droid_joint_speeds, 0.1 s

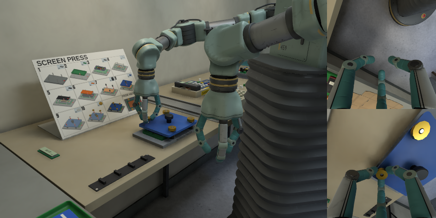R joints 81 19 -94 73 -126 97 69, 581 -98 860, 1 0 -100, -73 69 0, 21, tips 0 -18 146, 16 10 146, -17 9 147. L joints 109 51 -125 112 -109 80 -130, 452 291 921, 0 0 -100, -96 -29 0, 36, tips 0 26 146, 23 -13 147, -23 -13 147. Torso joints 375. Base. Camera 675 832 1229, -16 -93 -34, -99 16 0

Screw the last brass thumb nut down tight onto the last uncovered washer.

[-0.14, -0.05, 0.24, -0.13, -0.25, 0.28, 1.83, 0.95, 0.000, 0.000, 0.000, 0.000, 0.000, 0.000, 0.000, 0.000, 0.000, 0.00, 0.00, 0.00, 0.00, 0.00, 0.00, 0.00, 0.74, 0.000, 0.000, 0.000, 0.000, 0.000, 0.000, 0.000, 0.000, 0.000, 0.000, 0.000, 0.000, 0.00]
